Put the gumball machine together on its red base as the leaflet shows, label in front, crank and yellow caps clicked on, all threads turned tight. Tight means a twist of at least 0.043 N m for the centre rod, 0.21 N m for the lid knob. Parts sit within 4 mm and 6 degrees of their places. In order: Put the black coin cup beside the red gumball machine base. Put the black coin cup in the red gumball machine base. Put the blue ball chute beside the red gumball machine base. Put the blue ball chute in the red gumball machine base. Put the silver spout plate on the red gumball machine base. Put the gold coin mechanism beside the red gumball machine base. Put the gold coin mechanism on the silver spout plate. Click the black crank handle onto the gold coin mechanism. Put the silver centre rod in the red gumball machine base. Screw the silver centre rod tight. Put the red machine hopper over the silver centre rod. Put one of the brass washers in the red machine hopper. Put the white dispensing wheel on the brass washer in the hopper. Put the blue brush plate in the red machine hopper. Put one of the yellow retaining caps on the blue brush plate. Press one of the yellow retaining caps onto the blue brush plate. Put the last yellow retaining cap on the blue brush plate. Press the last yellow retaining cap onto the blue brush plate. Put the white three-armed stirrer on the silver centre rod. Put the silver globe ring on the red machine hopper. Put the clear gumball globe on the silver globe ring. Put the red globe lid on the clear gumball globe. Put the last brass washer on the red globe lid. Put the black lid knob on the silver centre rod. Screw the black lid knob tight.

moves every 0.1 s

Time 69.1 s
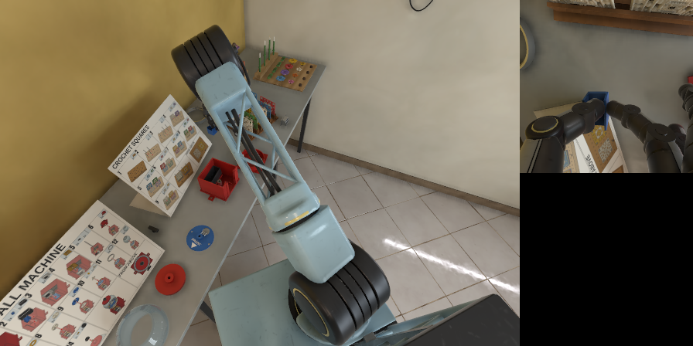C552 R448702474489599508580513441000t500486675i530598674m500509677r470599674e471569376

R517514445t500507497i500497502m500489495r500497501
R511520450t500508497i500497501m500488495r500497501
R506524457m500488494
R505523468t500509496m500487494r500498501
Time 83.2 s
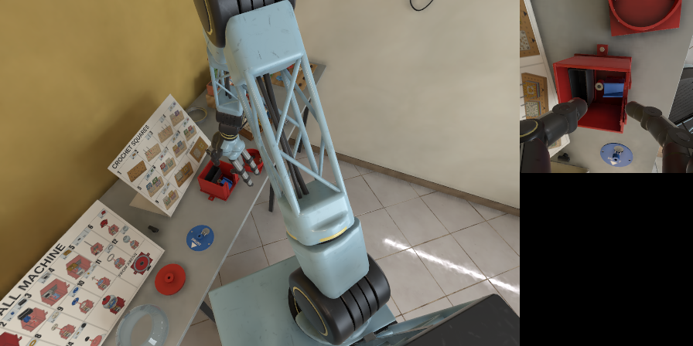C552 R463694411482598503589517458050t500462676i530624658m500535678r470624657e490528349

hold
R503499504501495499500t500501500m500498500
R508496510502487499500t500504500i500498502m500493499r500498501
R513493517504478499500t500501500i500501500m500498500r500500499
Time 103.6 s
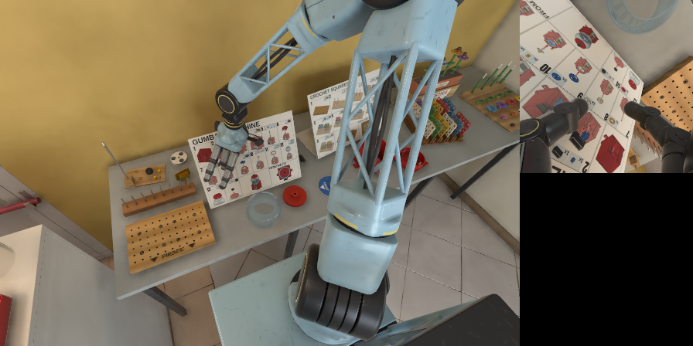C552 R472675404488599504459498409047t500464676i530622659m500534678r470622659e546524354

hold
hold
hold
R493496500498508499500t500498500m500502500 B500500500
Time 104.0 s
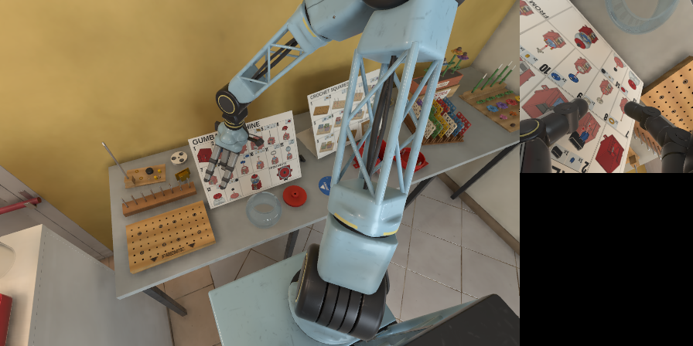C552 R472675404488599504458498409047t500464676i530622659m500534678r470622659e547524354

R485492499496518499500
R476488498495526498500
R472485497494531497500
R470483497493534496500
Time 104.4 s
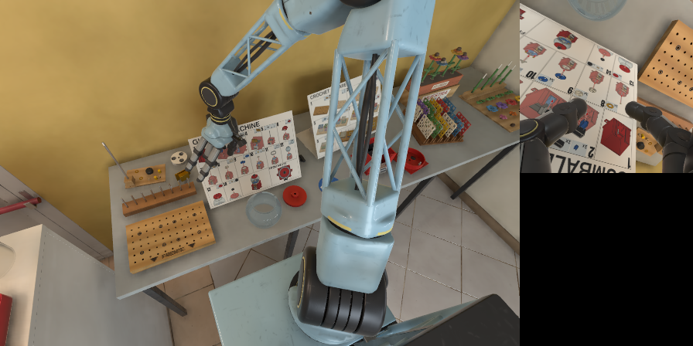C552 R462670403492600500427494432050t500462676i530622659m500536678r470622659e537522353

R469483497493536496500
R468485497494536495500
R468486497495536494500
R466489499495536494500
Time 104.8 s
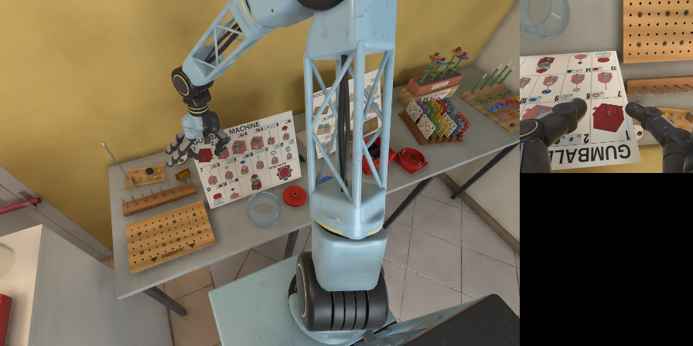C552 R449664402497600495402496479050t500462676i530622659m500536678r470622659e523521351

R465492501496536494500
R465497504496536494500
R465501506497536493500
R467506509497536492500
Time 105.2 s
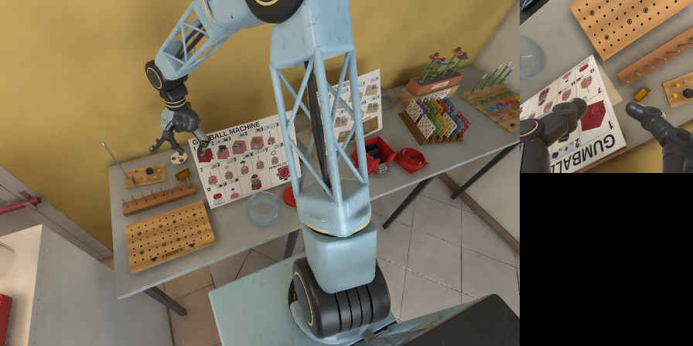C552 R435663403503599489405506531050t500462676i530622659m500536678r470622659e509525353

R468509511498536492500e465521515
R470513514498535492500
R472516516499535492500
R475519517500535491500
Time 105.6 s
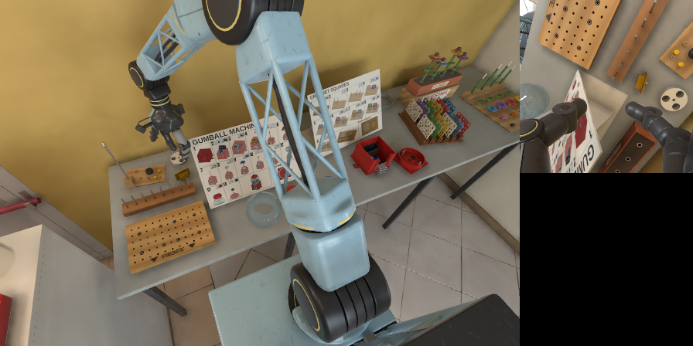C552 R423668409508598483434518573050t500462676i530622659m500536678r470622659e494535359

R477521518500536490500
R482523520500535489500
R485525521501535489500
R488528519502535489500
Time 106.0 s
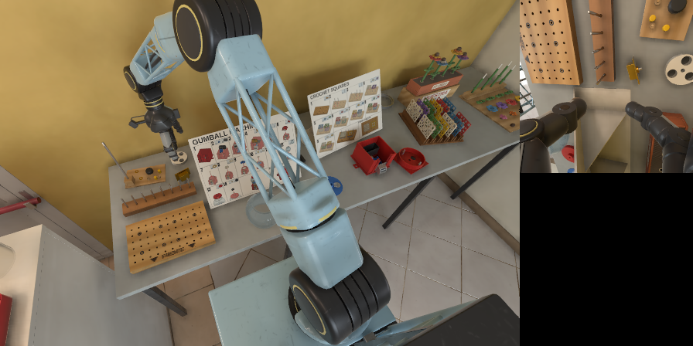C552 R416678417513596477482525595050t500462676i530622659m500536678r470622659e479548365

R491529517502535489500
R494532514503534488500
R495533512503534487500
R496534508503534486500
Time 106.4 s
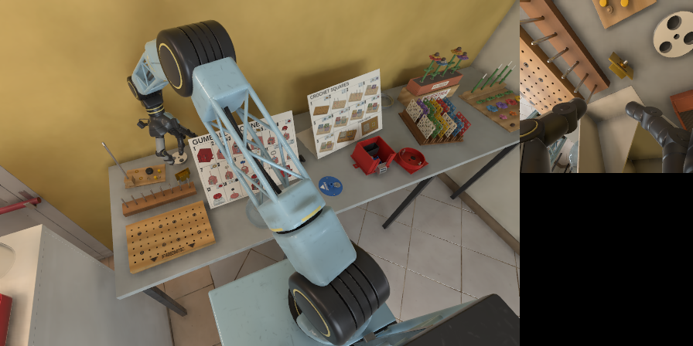C552 R413691423518594472534520592050t500462676i530622659m500536678r470622659e467562369

R497535506504533486500
R498534503504531487500
R498531501504528488500
R499526501504524490500
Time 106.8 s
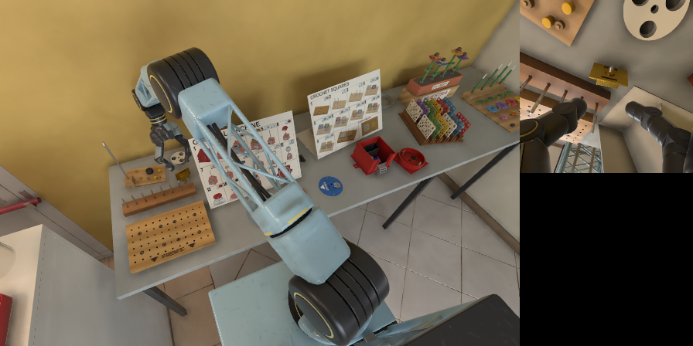C552 R412704424523592468572506569050t500462676i530622659m500536678r470622659e458576370

R499522500504519492500
R500512499502511495500
hold
hold
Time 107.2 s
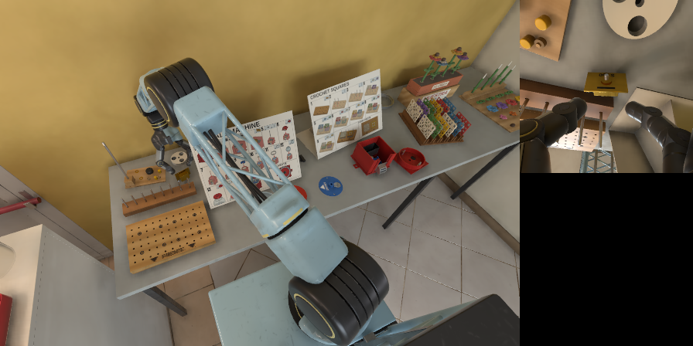C552 R412709424524591467581500558050t500462676i530622659m500536678r470622659e455582370

R500499500
R500501500
R501510497500498500500
R502519494500497500500e499507502
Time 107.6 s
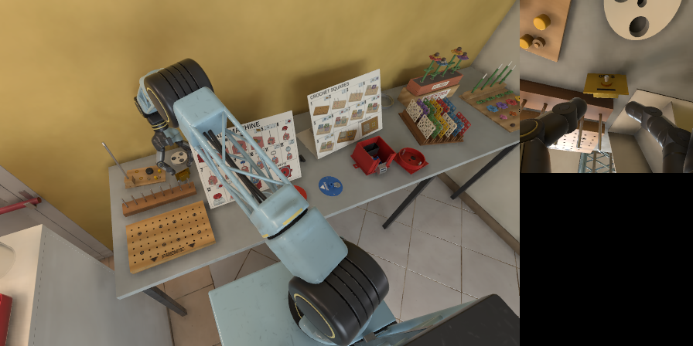C552 R412711423524591467580500560050t500462676i530622659m500536678r470622659e454582370

R502523493
R503522496
R503518497
R502513498
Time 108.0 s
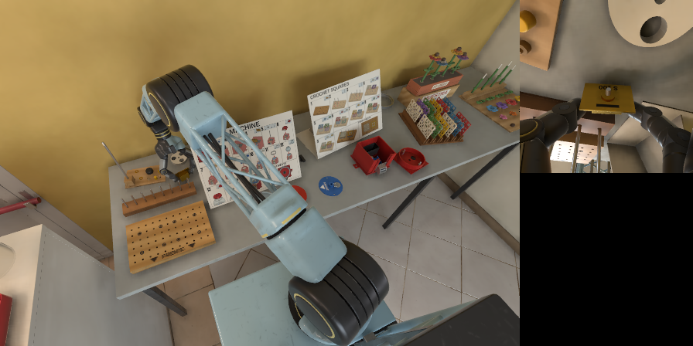C552 R413720421525591467579500561051t500462676i530622659m500536678r470622659e454586371

R501506499
hold
hold
Rt500501500i500502498m500499500r500503498
Rt500505500m500495500
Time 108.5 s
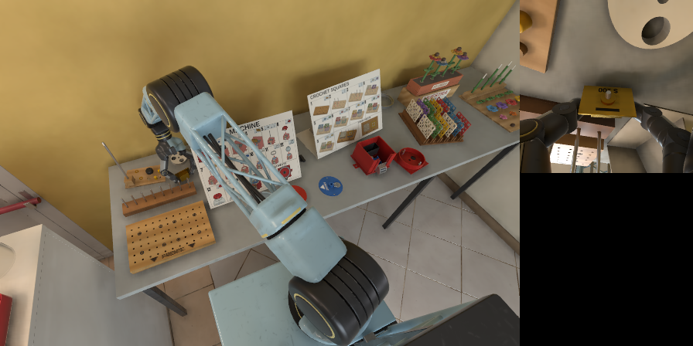C552 R414721421525591467579500561050t500462676i530622660m500535678r470623658e453587371

hold
Ri500503497m500495500
Rt500498500m500496500
Rm500500501
Rt500505499i500502498m500493498r500498502
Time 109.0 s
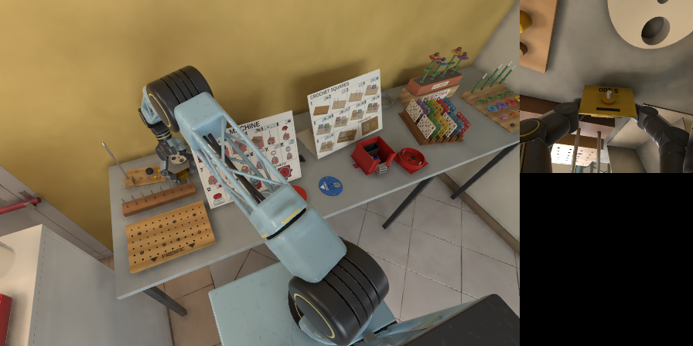C552 R414721421525591467579500561044t500464676i530621660m500531678r470625657e453587371

Rt500511498i500499501m500485496r500493506
Rt500515496i500495504m500480493r500493506
Ri500493506r500492506
Rt500514496i500492506m500482494r500492506
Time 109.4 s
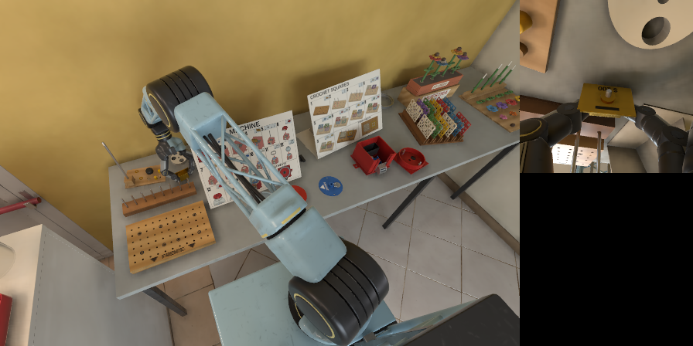C552 R413721421525591467579500561035t500469675i530615665m500527677r470616664e453587371

Rt500513497i500493505r500492506
Ri500495503r500492505
R500498500r500492505
R500490501i500501499r500492505
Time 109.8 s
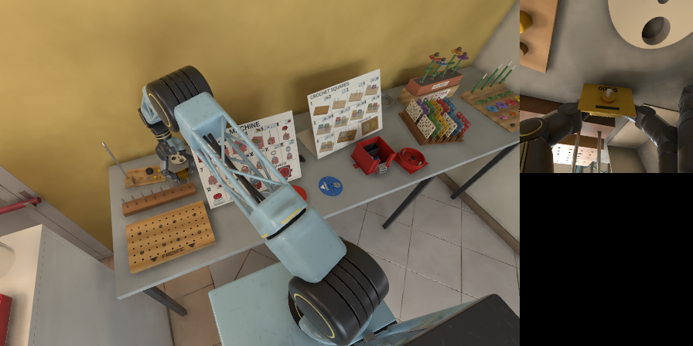C552 R413720421525591467579500561035t500469675i530603673m500527677r470607670e453587371

R499480502r500492505
R499466503r500492504
R499456504t500511497m500483495
R500451506t500513496m500481494r500496502
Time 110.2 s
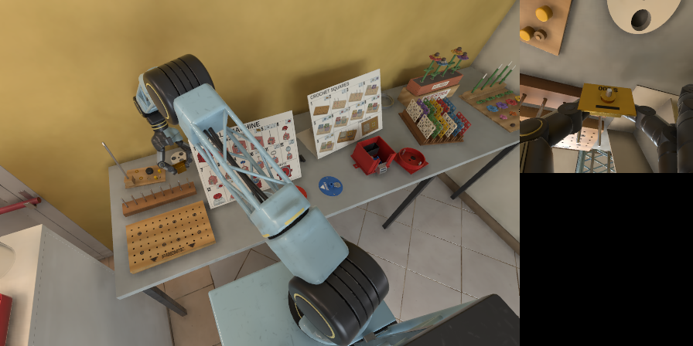C552 R413706422524591468580500561035t500469675i530603673m500527677r470598675e455580369

R502449507r500496501
R504449507r500497501
R507448508
R512445509500500500500
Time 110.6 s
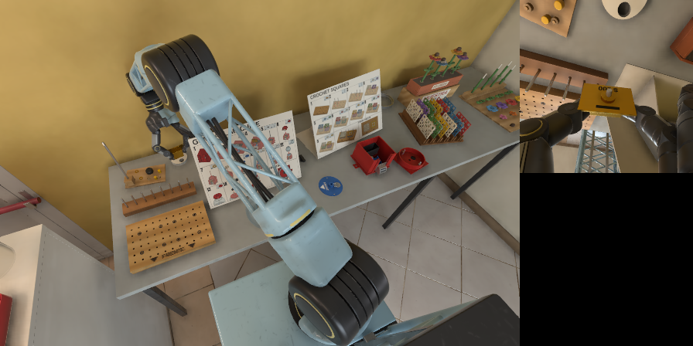C552 R415685426524592468579500561035t500469675i530603673m500527677r470594676e459569366

R517442511501502500500
R524441511503507500500
R530443511504512499500
R535446511505516499500
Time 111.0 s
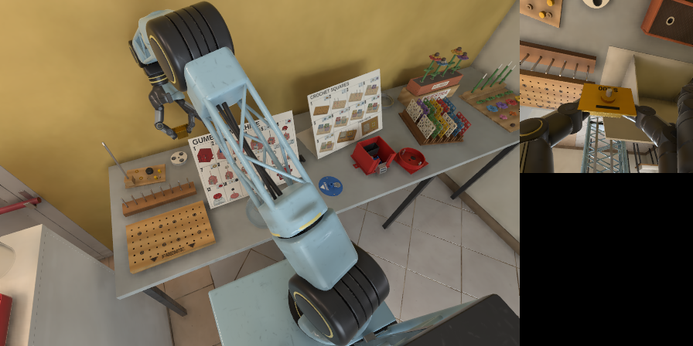C552 R425661430521593470586497551035t500469675i530603673m500527677r470594676e468554362

R540450511506519500500
R547455510506520500500e535461486
R553460509505520500500
R558466507505521501500
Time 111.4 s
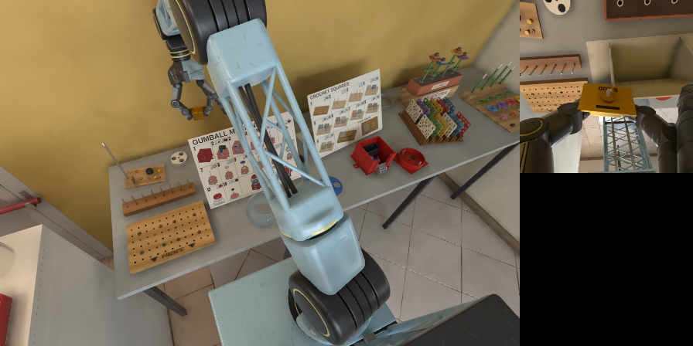C552 R445644434512596473597495524035t500469675i530603673m500527677r470594676e481538356

R561471505505522501500
R565475502504522501500
R567480500504521501500
R568487497503521501500
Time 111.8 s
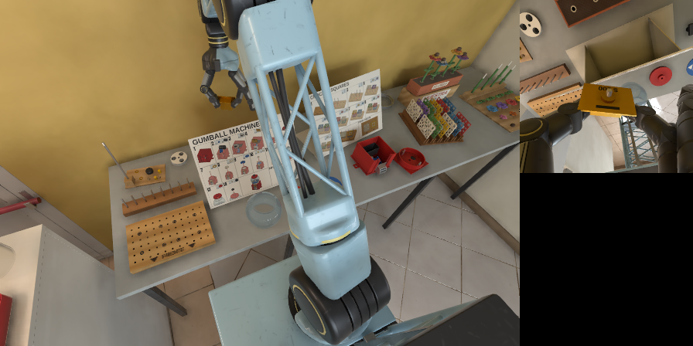C552 R472635434501597477600497492035t500469675i530603673m500527677r470594676e496525347

R569491494503522501500
R569496492502522502500
R569499491502522502500
R569503490501522502500
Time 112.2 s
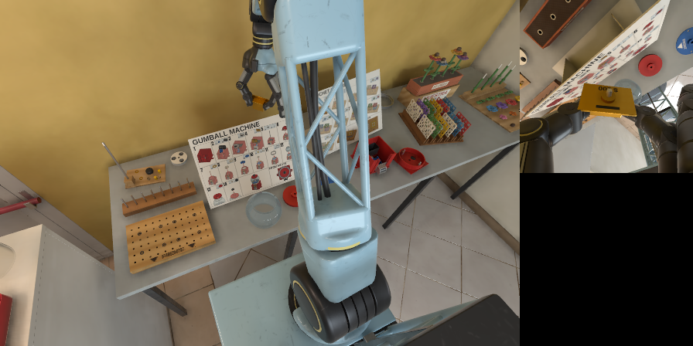C552 R500634431491598482592501461035t500469675i530603674m500527677r470594676e508517340

R568506489500522502500
R567510488500522502500
R566513487500522503500
R566515485499522503500
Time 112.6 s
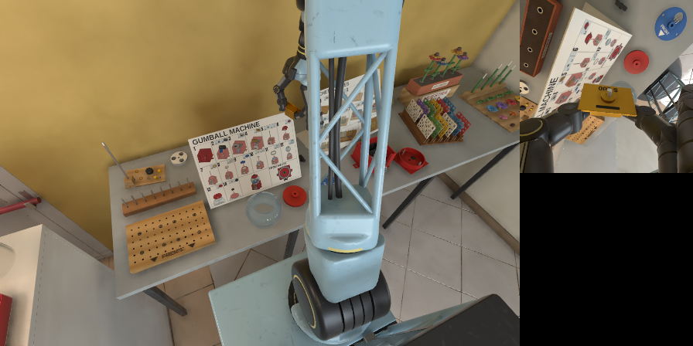C552 R527639426481597486575505434035t500469675i530603674m500527677r470594676e519514337

R566518484498522503500
R564522484498521503500
R562525483498521504500
R560529482497522504500
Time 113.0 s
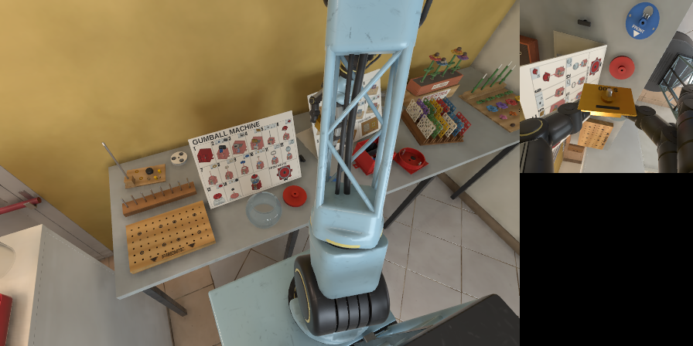C552 R553648419472595490551506414035t500469675i530603674m500527677r470595676e528515341

R558532483496522504500
R556537484496521505500
R553540485496520505500
R550546486495519504500
